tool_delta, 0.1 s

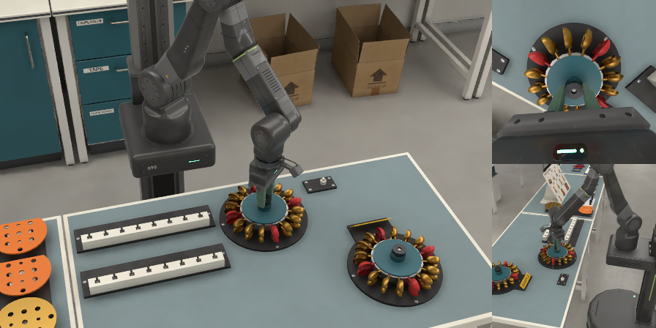R 91 1244 1305, 0 100 0, -51 0 -86, 33. Base. Camera 1313, 2 65 76, 100 -3 0

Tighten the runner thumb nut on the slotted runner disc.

R500500500500500500515 B500500500
